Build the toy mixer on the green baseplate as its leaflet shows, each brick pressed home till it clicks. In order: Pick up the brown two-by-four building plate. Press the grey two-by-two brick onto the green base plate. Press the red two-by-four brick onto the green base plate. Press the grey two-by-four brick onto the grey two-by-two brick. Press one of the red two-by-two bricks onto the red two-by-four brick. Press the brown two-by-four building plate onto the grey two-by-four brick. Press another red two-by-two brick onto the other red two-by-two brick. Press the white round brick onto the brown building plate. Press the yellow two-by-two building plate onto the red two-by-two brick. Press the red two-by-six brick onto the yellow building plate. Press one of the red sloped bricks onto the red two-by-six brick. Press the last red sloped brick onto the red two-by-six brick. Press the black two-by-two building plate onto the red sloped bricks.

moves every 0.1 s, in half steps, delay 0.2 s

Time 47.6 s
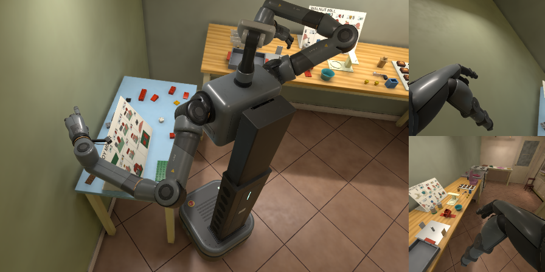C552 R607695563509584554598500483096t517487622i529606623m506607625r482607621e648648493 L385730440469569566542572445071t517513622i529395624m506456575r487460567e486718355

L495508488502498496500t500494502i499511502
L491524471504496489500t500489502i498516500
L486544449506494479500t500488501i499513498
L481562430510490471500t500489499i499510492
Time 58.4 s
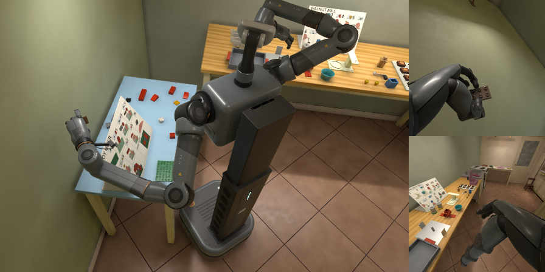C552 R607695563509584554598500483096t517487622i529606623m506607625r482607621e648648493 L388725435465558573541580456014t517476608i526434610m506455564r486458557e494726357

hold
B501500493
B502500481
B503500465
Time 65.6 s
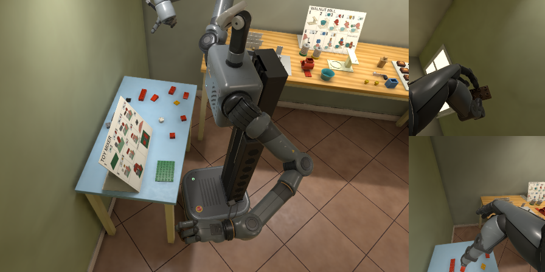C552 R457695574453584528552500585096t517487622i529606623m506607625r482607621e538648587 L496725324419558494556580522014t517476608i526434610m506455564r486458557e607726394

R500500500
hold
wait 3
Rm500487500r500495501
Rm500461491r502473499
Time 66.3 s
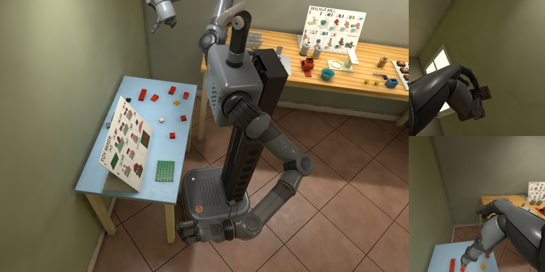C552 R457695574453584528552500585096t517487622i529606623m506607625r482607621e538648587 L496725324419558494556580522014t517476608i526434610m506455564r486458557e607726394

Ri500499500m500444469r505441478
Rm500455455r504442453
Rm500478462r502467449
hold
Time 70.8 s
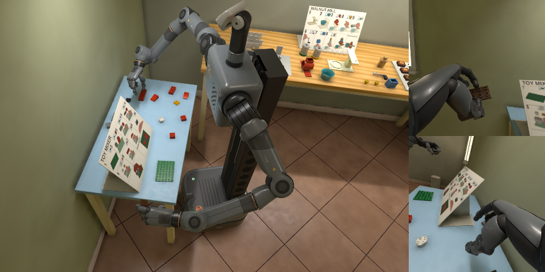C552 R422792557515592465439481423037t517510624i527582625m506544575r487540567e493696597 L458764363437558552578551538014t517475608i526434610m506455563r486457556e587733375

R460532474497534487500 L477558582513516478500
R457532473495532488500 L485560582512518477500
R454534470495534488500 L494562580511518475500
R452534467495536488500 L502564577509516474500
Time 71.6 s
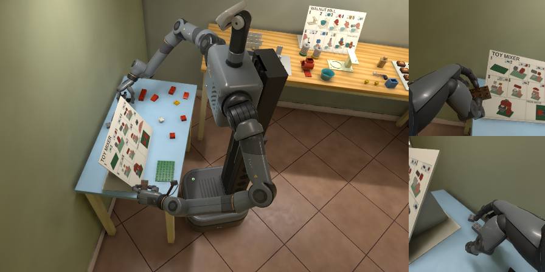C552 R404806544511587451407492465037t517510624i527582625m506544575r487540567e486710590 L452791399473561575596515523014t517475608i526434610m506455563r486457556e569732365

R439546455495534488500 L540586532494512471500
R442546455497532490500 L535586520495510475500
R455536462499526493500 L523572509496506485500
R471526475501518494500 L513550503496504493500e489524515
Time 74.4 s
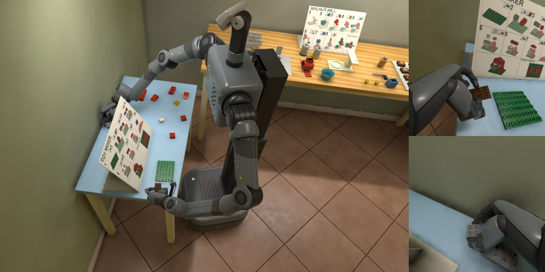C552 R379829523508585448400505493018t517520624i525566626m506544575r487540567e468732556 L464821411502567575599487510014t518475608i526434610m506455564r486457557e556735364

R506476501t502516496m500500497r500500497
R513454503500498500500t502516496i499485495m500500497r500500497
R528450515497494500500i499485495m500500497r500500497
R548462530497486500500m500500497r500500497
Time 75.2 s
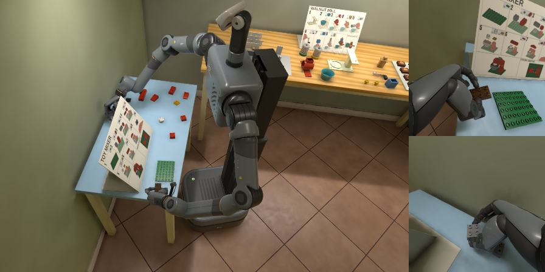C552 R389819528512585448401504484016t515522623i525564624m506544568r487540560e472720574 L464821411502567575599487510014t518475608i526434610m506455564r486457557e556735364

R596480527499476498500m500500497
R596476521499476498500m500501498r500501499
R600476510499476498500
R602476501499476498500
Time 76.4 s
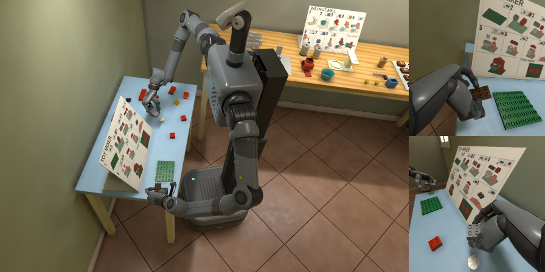C552 R451807525536585461421505439016t516522623i525564624m506545564r487542557e494699597 L464821411502567575599487510014t518475608i526434610m506455564r486457557e556735364

R541506403502482499500
R535508398502482499500
R529512400503484500500
R522514401501484502500
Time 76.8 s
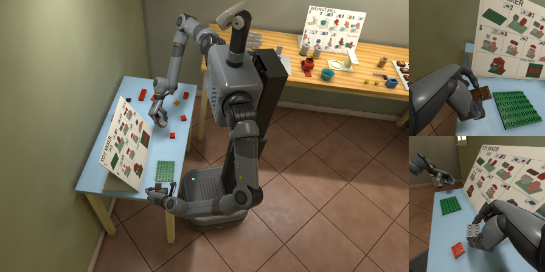C552 R462808506541585467430507429016t516522623i525564624m506545564r487542557e489704594 L464820411502567574599487510015t517477609i526435610m506455564r486457557e556735364

R518514399500484500500
R514516398502484499500
R509520396502484499500
R504522395500484500500 Lt501496497i499505497
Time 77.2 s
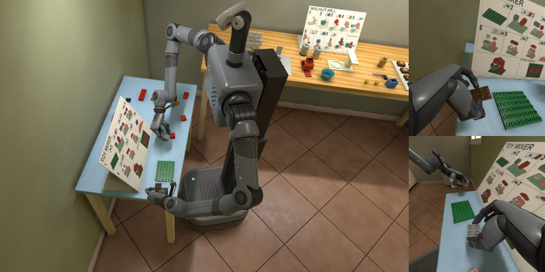C552 R467811484545585473439507421016t516522623i525564624m506545564r487542557e476712582 L464821411502567574599487510015t517477609i526436610m506455564r486457557e556735364

R501522395497484500500
R501522398497484500500
R498522400499484498500
R496524404499484498500
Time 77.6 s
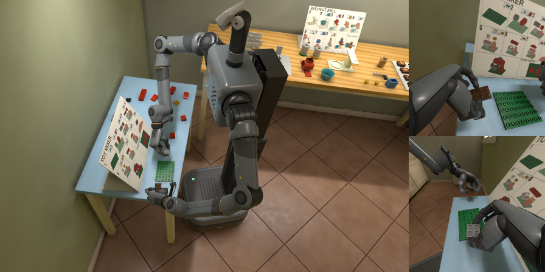C552 R468815462548585479449507414016t516522623i525564624m506545564r487542557e463718562 L464821411502567574599487510014t517476609i526435610m506455564r486457557e556735364

R493520417497484500500
R494518437498488501500
R496524467498494501500
R499530490
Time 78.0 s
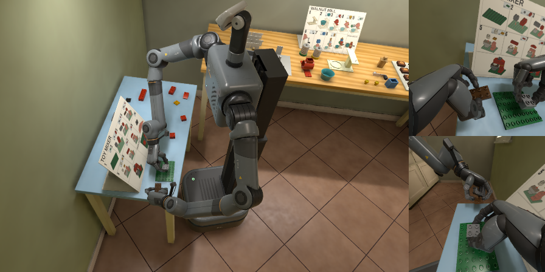C552 R468820441552584483460506408016t516522623i525564624m506545564r487542557e456721538 L464821411502567574599487510014t517476608i526434610m506455564r486457557e556735364

R500520500
R500506503
hold
R500500500
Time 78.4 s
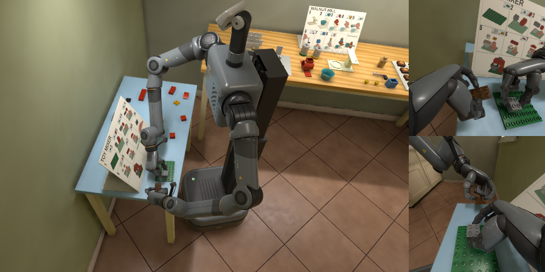C552 R467825437552584484463506407016t516522623i525564624m506545564r487542557e457724531 L464821411502567574599487510014t517476608i526434610m506455564r486457557e556735364

hold
R502508499504498502500
R500514497505496503500
R497510497505496503500
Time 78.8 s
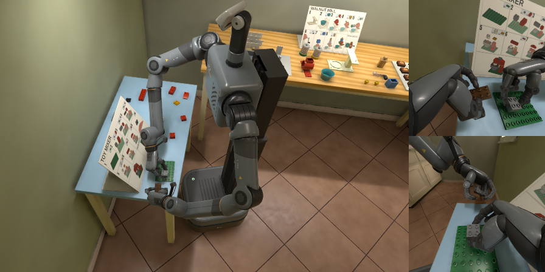C552 R467825437552584484463506407016t516522623i525564624m506545564r487542557e458725532 L464821411502567575599487510014t517476608i526434610m506455564r486457557e556735364

R497504500
R498504501
R501504502
hold
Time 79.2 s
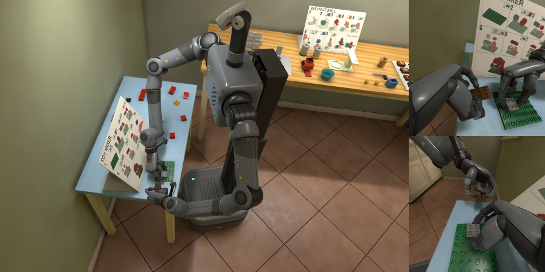C552 R467827436551585488465508407016t517522623i525564624m506545564r487542557e457724528 L464821411502567575599487510014t517476608i526434610m506455564r486457557e556735364

hold
R501506502t502519495i498482494r500501500
R500510503t504529491i498473489
R500514503t504531490i498472488
R500516503t504532489i498471487
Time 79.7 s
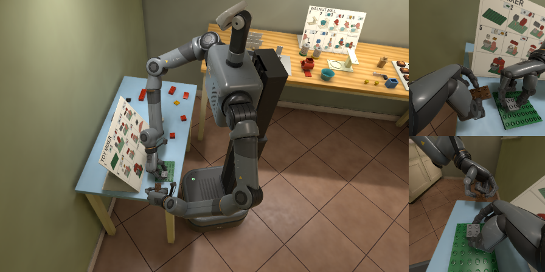C552 R467827436551585488465508407016t517522623i525564624m506545564r487542557e457724528 L464821411502567575599487510014t517476608i526434610m506455564r486457557e556735364

R500522503
R498524504t503531490
R498526504501500504500
R498528504
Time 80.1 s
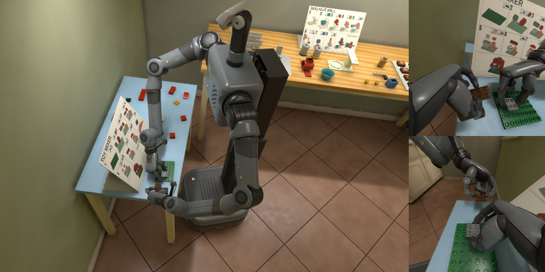C552 R466828436551585488465508407016t518522623i525563624m506545564r486543557e457724527 L464820411502567574599487510014t517476608i526434610m506455564r486457557e556735364

hold
hold
R500522503t501524494i498478491
R501514502t500508499i499492498
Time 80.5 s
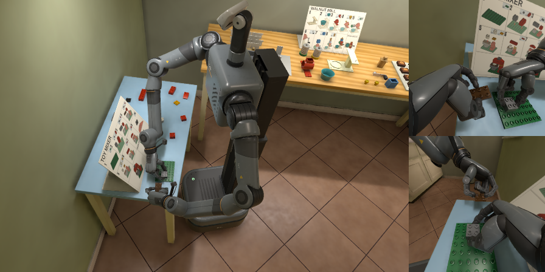C552 R466828436551586489466509406016t519522623i525563624m506545564r486543557e457723526 L464820411501567574599487510014t517476608i526434610m506455564r486457557e556735364

R501508502498500501500t500499500i500501500
R500504500t500499500i500501500
R500502500t500498500i500502500
R500498500t500498500i500503500
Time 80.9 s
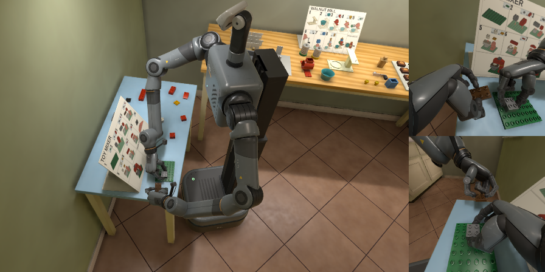C552 R466828436551586490466509406018t518521623i525564625m506545564r486543557e457723526 L464821411502567575599487510014t517476608i526434610m506455564r486457557e556735364

R500490500t501498500i500503500
R502478499i500502500
R500472500t500501500i500503500m500499503r500499502
R501474502t499502500m500499505r500498504
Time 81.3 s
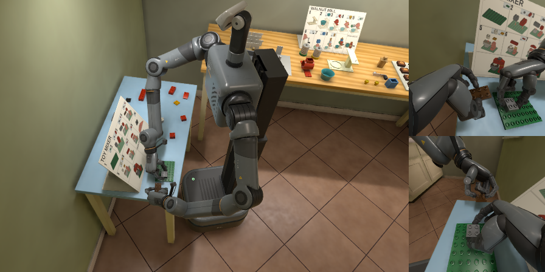C552 R466827436550586489466508406022t518518623i525567624m506545564r486543557e457723527 L464820411502567575599487510014t517476608i526434610m506455564r486457557e556735364

R500484500t498503500m500499507r500498506 L500500500
Rt499503500m500500506r500499506
Rm500500505r500499505
Ri500501500m500500504
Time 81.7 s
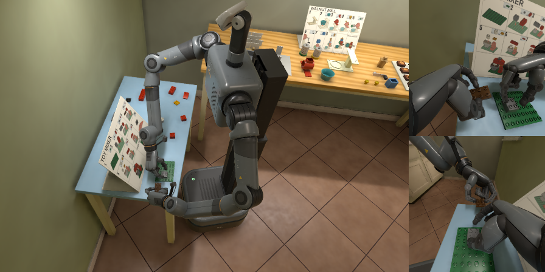C552 R466822436550586489466508406021t518519623i526570625m506544569r487541561e455719529 L464820411502567575599487510014t517476608i526434610m506455564r486457557e556735364

Rt500502500i500499500r500500502
R501500502t499507500i499493500
R501500502499502498500t499511500i499490500r500500501
R500500503496504498500t500511500i499489500
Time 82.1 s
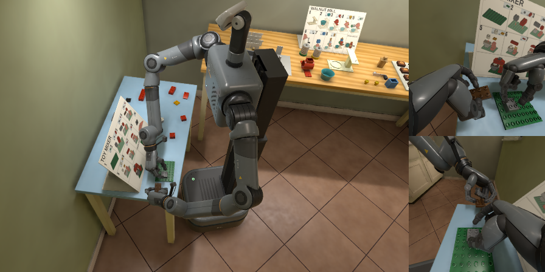C552 R466822436550586489466508406019t517522623i526570625m506544574r487540566e455719529 L464821411502567575599487510014t517476608i526434610m506455564r486457557e556735364

Rt500501500i500498500
R501500502497502500500t501510497i499489496m500500498r500500498
R501502502497502500500t500502500i500497500m500500501r500501500
R503502503497502500500m500500501r500500501
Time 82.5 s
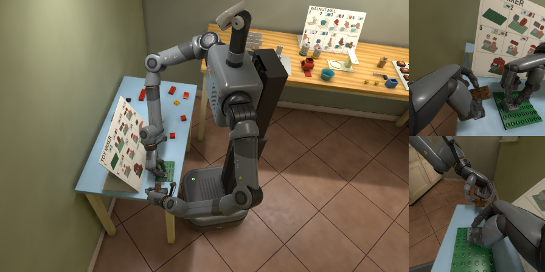C552 R466822436551585487464507407003t517532623i525559625m506544575r487540567e455720531 L463821411502567575599487510014t517476608i526434610m506455564r486457557e556735364

R501502502497502500500t499499502
Rt501507498i500493497m500500499r500500499
R500504500t500501500i500501500m500500499r500500499
R500506500i500502501m500500501r500500501
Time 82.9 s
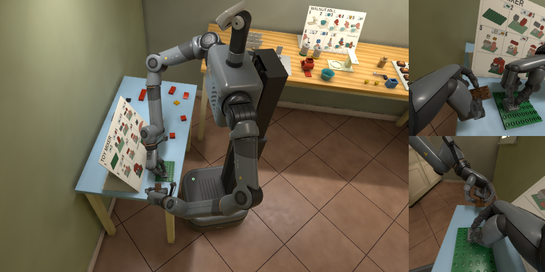C552 R467822437551585484463505407000t517534623i524557625m506544575r487540567e456722533 L464821411502567575599487510014t517476608i526434610m506455564r486457557e556735364

R500506500m500500501r500500501
R501510502t499498501
R501514502
R501516502501502502500
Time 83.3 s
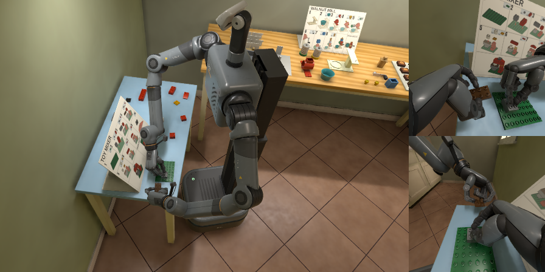C552 R466823437551585484463505407000t518537623i524557625m506544575r487540567e457723533 L464821411502567575599487510014t517476608i526434610m506455564r486457557e556735364

R500520503
R501524502501500502500t497499500
R501526502t495498501
R504528502
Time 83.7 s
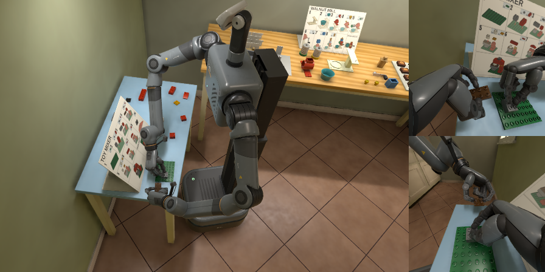C552 R466823437551585484462505408000t520537624i524557625m506544575r487540567e457723532 L464820411502567574599487510014t517476608i526434610m506455564r486457557e556735364

R504530502503500503500t493498501
Rt492498500
R507530502t491498500
R507524502t490498500
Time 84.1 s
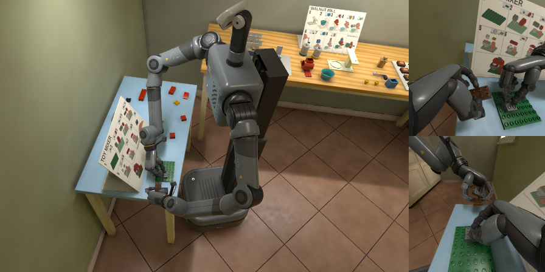C552 R465824437551584484463505407000t521537624i524557625m506544575r487540567e457723531 L464820411502567574599487510014t517476608i526434610m506455564r486457557e556735364

R508514501500500503500t489498500
R508506501498500501500t489498500
R506500501t490498500
R504494502t492497500
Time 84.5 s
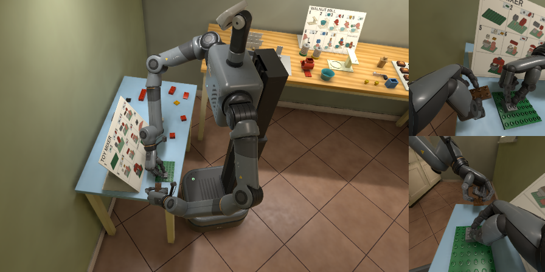C552 R466823437551585485463506407000t519537624i524557625m506544575r487540567e457723531 L464821411502567574599487510014t517476608i526434610m506455564r486457557e556735364

R500490503t495497500
R498492501t498497500
R500496500t504500500
Rt507501500
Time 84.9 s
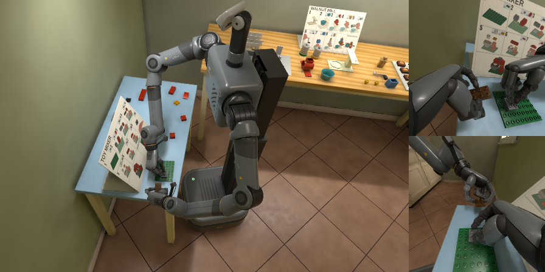C552 R467822437551585484463505407000t510535624i524557625m506544575r487540567e456722533 L464821410502567575599487510014t517476608i526434610m506455564r486457557e556735364

Rt506502500
R501498504500502500500t503499500i500503500
R499492524500508500500t502493500i501508500
R500486550500514500500t501487500i501513500
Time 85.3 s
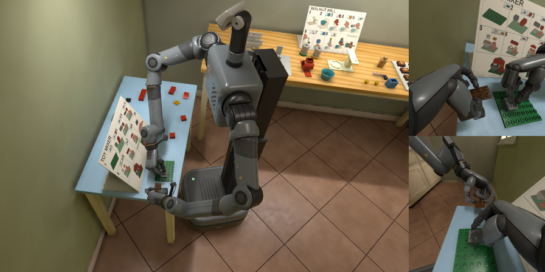C552 R467821437551585484463505407000t515535624i524557625m506544575r487540567e456722533 L464820411502567575599487510014t517476608i526434610m506455564r486457557e556735364

R501484580499522498500t500483500i501516500
R505488603499528498500t500486500i501513500
R504492614500530500500t500492500
R505494615500530500500
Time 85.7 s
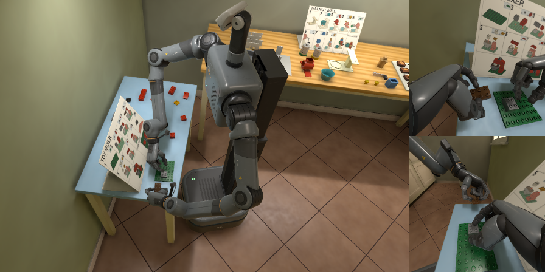C552 R467819446549585479453505412017t517524624i526570625m506544575r487540567e459723548 L463821410502567575599487510014t517476608i526434610m506455564r486457557e556735364

R504496614500532497500
R504498614500532497500
R504498614500532500500
R504500614500532500500
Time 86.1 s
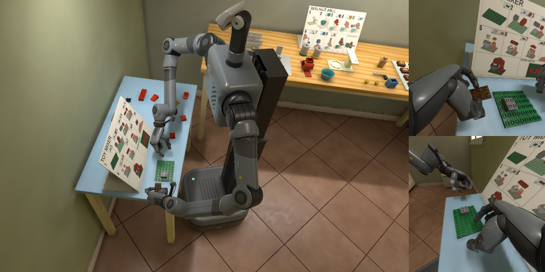C552 R468817471543585469435506425028t517516624i526577625m506544575r487540567e476725575 L463820411502567575599487510014t517476608i526434610m506455564r486457557e556735364

R504500614499532498500
R504502614499532498500
R504502614499532498500
R504502614499532498500
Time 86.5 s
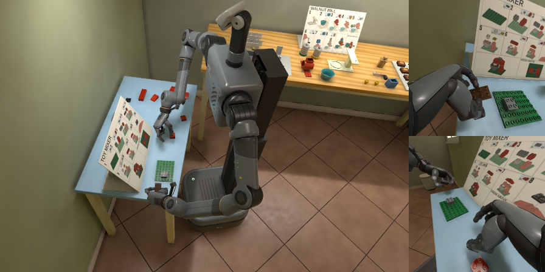C552 R468817495535584460419507442029t517515624i526577625m506544575r487540567e501722593 L464820411502567575599487510014t517476608i526434610m506455564r486457557e556735364

R504504614500532500500
R504504614500532500500
R502504615500534500500
R502504615500534500500
